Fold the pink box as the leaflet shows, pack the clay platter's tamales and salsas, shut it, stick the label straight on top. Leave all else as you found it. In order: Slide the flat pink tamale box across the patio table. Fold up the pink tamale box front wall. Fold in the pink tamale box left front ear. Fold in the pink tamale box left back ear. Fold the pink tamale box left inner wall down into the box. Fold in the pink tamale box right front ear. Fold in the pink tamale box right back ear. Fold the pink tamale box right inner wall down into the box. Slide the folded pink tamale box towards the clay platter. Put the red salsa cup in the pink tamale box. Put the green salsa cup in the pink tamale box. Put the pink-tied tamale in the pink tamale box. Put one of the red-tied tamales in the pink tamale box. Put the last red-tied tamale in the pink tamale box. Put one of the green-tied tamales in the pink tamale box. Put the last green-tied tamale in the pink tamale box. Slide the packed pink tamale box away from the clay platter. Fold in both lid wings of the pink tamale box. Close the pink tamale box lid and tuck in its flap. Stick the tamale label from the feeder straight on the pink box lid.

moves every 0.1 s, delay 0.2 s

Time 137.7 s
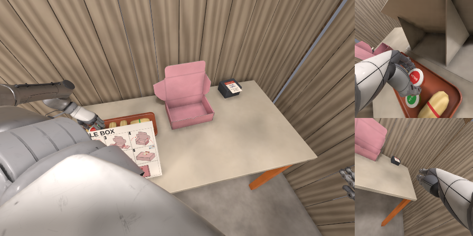C552 R629636272505594534515466593036t531605601i529652609m505662615r481657605e589630158 L388677367500600499401500516048t513482634i525418636m507418635r489424631e372569313 E539552

L529495511500497500500t500485498e504493509
L544493518500495500500t500485498e506491513
L549491520500494500500t500485498e507493515
L550491519501494499500t500485498e508495516
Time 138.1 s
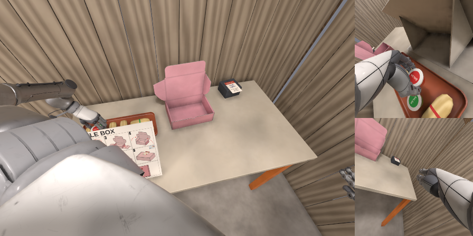C552 R629636272505594534515466593036t531605601i529652609m505662615r481657605e590630159 L395676371500600499401500513047t513482634i525418636m507418635r489424631e373567316 E539552

L549491519501495499500t500485498e509497516
L548492519501495500500t500485498
L548492519500495500500t500485498
L549491519500495499500t500485498
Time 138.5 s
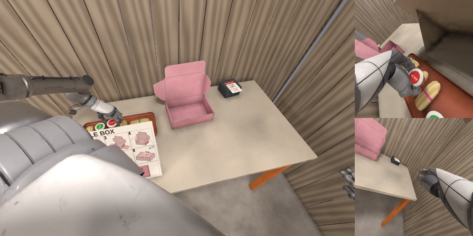C552 R629636272505594534515466593036t530605601i529652609m505662615r481657605e589630159 L415673379500600499400500505047t513482634i525418636m507418635r489424631e377565323 E539552

L550492519501495499500t500485498
L549492519501494500500t500485498e515502519
L549492518501494500500t500485498e516503519
L549491519501495499500t499485498e517506518
